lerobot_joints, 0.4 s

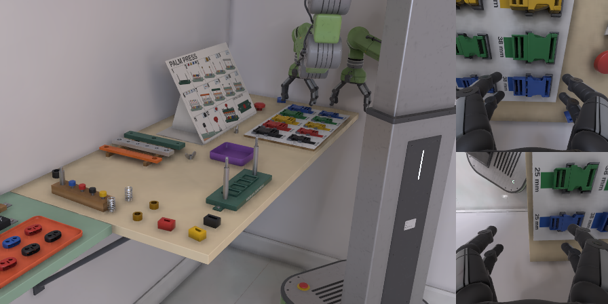R joints -7 -62 83 81 42 -126 18, 343 -175 67, 4 -4 -100, 83 55 1, 117, tips 18 -66 147, 18 67 146, -18 61 147, -18 -61 147. L joints -30 6 47 52 49 -133 -67, 492 -40 61, -1 0 -100, 83 55 -1, 99, tips 18 58 147, 18 -58 147, -18 -57 147, -18 58 146. Torso joints 723. Base. Camera -1187 1240 657, 81 -46 -37, -49 -87 4
{"right_j1.pos": -7.5, "right_j2.pos": -61.6, "right_j3.pos": 83.5, "right_j4.pos": 80.8, "right_j5.pos": 41.6, "right_j6.pos": -125.6, "right_j7.pos": 17.7, "right_grip.pos": 93, "right_thumb_x.pos": 18.2, "right_thumb_y.pos": -66.0, "right_thumb_z.pos": 146.6, "right_index_x.pos": 18.4, "right_index_y.pos": 66.9, "right_index_z.pos": 146.3, "right_middle_x.pos": -18.4, "right_middle_y.pos": 60.8, "right_middle_z.pos": 147.0, "right_ring_x.pos": -18.4, "right_ring_y.pos": -61.1, "right_ring_z.pos": 147.0, "left_j1.pos": -30.0, "left_j2.pos": 5.6, "left_j3.pos": 47.4, "left_j4.pos": 51.8, "left_j5.pos": 49.2, "left_j6.pos": -133.3, "left_j7.pos": -67.3, "left_grip.pos": 79, "left_thumb_x.pos": 18.1, "left_thumb_y.pos": 57.6, "left_thumb_z.pos": 146.6, "left_index_x.pos": 18.4, "left_index_y.pos": -57.6, "left_index_z.pos": 146.7, "left_middle_x.pos": -18.4, "left_middle_y.pos": -57.5, "left_middle_z.pos": 146.8, "left_ring_x.pos": -18.4, "left_ring_y.pos": 57.7, "left_ring_z.pos": 146.3, "t1.pos": 722.9, "forward.pos": 0.0, "left.pos": 0.0, "turn_left.pos": 0.0}

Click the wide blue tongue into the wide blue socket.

{"right_j1.pos": -5.5, "right_j2.pos": -66.9, "right_j3.pos": 82.5, "right_j4.pos": 86.2, "right_j5.pos": 41.1, "right_j6.pos": -124.9, "right_j7.pos": 15.3, "right_grip.pos": 84, "right_thumb_x.pos": 18.2, "right_thumb_y.pos": -61.2, "right_thumb_z.pos": 146.7, "right_index_x.pos": 18.4, "right_index_y.pos": 61.3, "right_index_z.pos": 146.3, "right_middle_x.pos": -18.4, "right_middle_y.pos": 61.1, "right_middle_z.pos": 146.7, "right_ring_x.pos": -18.4, "right_ring_y.pos": -61.2, "right_ring_z.pos": 146.8, "left_j1.pos": -31.2, "left_j2.pos": 10.7, "left_j3.pos": 43.0, "left_j4.pos": 49.0, "left_j5.pos": 46.3, "left_j6.pos": -128.9, "left_j7.pos": -69.0, "left_grip.pos": 79, "left_thumb_x.pos": 18.1, "left_thumb_y.pos": 57.3, "left_thumb_z.pos": 146.6, "left_index_x.pos": 18.4, "left_index_y.pos": -58.2, "left_index_z.pos": 146.7, "left_middle_x.pos": -18.4, "left_middle_y.pos": -57.1, "left_middle_z.pos": 146.7, "left_ring_x.pos": -18.4, "left_ring_y.pos": 57.4, "left_ring_z.pos": 146.2, "t1.pos": 723.0, "forward.pos": 0.0, "left.pos": 0.0, "turn_left.pos": 0.0}
